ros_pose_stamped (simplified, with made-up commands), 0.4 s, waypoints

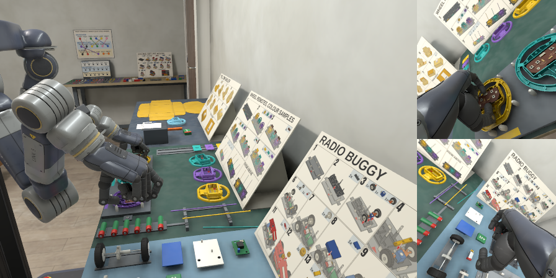R 422 -411 165, 0 0 -100, 100 0 0, 28, tips 16 17 107, 16 76 108, 6 44 74, -10 40 66, -21 39 60. L 384 137 22, 14 14 -98, -99 0 -15, 12, tips 17 -28 106, 17 -66 107, 6 -45 63, -10 -43 56, -22 -42 51. Base. Camera 492 -911 473, 15 93 -34, 99 -17 -2
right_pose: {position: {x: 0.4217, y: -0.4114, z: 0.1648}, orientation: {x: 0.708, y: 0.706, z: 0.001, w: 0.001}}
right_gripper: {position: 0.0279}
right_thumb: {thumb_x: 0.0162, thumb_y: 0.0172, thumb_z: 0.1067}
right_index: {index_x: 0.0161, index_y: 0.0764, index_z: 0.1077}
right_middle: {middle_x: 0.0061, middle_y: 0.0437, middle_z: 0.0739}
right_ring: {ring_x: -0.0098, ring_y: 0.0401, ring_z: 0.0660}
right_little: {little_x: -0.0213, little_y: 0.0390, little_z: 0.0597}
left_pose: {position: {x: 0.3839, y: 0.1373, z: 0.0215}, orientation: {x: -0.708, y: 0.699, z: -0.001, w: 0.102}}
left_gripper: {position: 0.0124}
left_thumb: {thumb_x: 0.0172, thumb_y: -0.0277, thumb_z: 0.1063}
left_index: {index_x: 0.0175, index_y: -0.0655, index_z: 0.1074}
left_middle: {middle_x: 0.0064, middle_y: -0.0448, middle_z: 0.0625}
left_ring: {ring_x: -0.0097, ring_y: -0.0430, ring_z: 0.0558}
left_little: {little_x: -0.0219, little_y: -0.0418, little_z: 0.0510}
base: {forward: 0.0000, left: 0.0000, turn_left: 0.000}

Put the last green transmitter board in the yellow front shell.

right_pose: {position: {x: 0.4218, y: -0.4115, z: 0.1648}, orientation: {x: 0.708, y: 0.706, z: 0.001, w: 0.001}}
right_gripper: {position: 0.0281}
right_thumb: {thumb_x: 0.0162, thumb_y: 0.0170, thumb_z: 0.1063}
right_index: {index_x: 0.0158, index_y: 0.0766, index_z: 0.1075}
right_middle: {middle_x: 0.0061, middle_y: 0.0437, middle_z: 0.0733}
right_ring: {ring_x: -0.0097, ring_y: 0.0404, ring_z: 0.0655}
right_little: {little_x: -0.0210, little_y: 0.0392, little_z: 0.0597}
left_pose: {position: {x: 0.3829, y: 0.1364, z: 0.0217}, orientation: {x: -0.708, y: 0.699, z: -0.001, w: 0.102}}
left_gripper: {position: 0.0153}
left_thumb: {thumb_x: 0.0172, thumb_y: -0.0252, thumb_z: 0.1063}
left_index: {index_x: 0.0173, index_y: -0.0678, index_z: 0.1073}
left_ring: {ring_x: -0.0097, ring_y: -0.0433, ring_z: 0.0557}
left_little: {little_x: -0.0214, little_y: -0.0410, little_z: 0.0509}
base: {forward: 0.0002, left: -0.0002, turn_left: 0.000}
